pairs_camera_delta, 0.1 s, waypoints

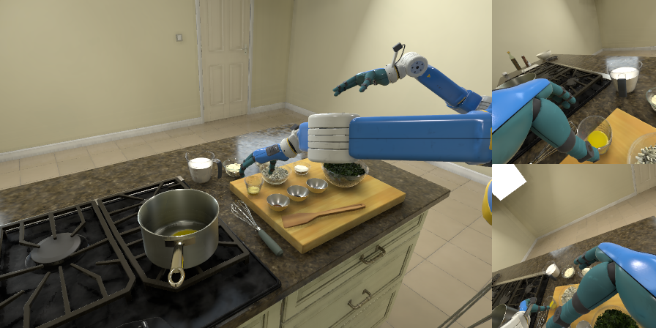R 354 -254 1033, -77 56 -29, -46 -17 87, 96, tips 15 -12 123, 21 106 124, 4 106 125. L 36 25 1015, -26 63 73, 95 2 33, 86, tips 15 4 124, 21 -97 125, 4 -97 126. Camera 618, 2 -89 -46

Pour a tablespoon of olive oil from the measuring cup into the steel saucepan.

R: position x=+0 y=+0 z=-1 rotation rx=+0.1 ry=+0.0 rz=+0.0 | L: position x=+19 y=-65 z=-55 rotation rx=-0.5 ry=+1.0 rz=+0.4 grip=-1 thumb thumb_x=+0 thumb_y=+0 thumb_z=+0 index index_x=+0 index_y=+0 index_z=+0 middle middle_x=+0 middle_y=+0 middle_z=+0
